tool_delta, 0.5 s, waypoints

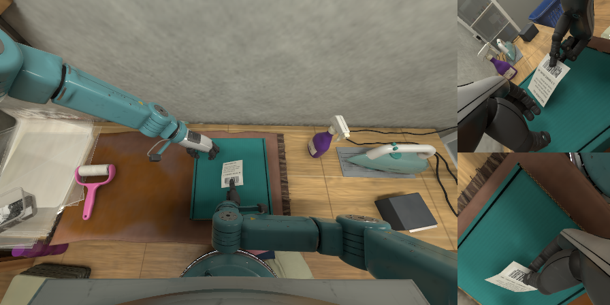R 11 591 159, -1 34 94, 1 94 -34, 0, tips 14 43 123, 17 51 125, 6 45 62. L -88 575 253, 0 100 0, -100 0 0, 30, tips 15 -25 124, 21 -69 125, 4 -70 125. Base. Head 0 65. Camera 725, 0 91 42, 100 0 0

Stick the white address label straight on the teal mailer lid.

R500505502499498513500t508530484i506470483m500499500 L500480505500500500499t500500500i500500500m500499500 E501500
